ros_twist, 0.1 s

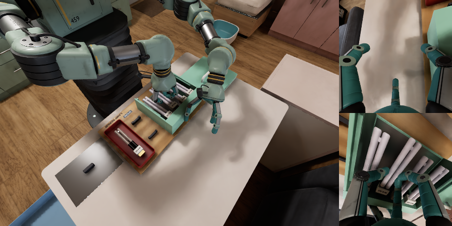R 525 9 76, 1 3 -100, 1 100 3, 16, tips 0 -23 145, 6 11 140, -5 11 140. L 718 18 76, 29 -64 -71, -91 -42 0, 123, tips 0 69 147, 60 -35 147, -60 -35 147. Base. Camera 805 -278 610, -34 39 -86, 76 65 -1

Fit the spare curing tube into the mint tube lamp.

right_twist: {linear: {x: -0.034, y: -0.002, z: 0.000}, angular: {x: 0.00, y: 0.00, z: 0.00}}
right_gripper: {position: 0.030}
right_thumb: {thumb_x: 0.000, thumb_y: 0.000, thumb_z: 0.000}
right_index: {index_x: 0.000, index_y: 0.000, index_z: 0.000}
right_middle: {middle_x: 0.000, middle_y: 0.000, middle_z: 0.000}
left_twist: {linear: {x: 0.018, y: 0.012, z: 0.000}, angular: {x: 0.00, y: 0.00, z: 0.09}}
left_gripper: {position: 0.123}
left_thumb: {thumb_x: 0.000, thumb_y: 0.000, thumb_z: 0.000}
left_index: {index_x: 0.000, index_y: 0.000, index_z: 0.000}
left_middle: {middle_x: 0.000, middle_y: 0.000, middle_z: 0.000}
cmd_vel: {linear: {x: 0.000, y: 0.000}, angular: {z: 0.00}}
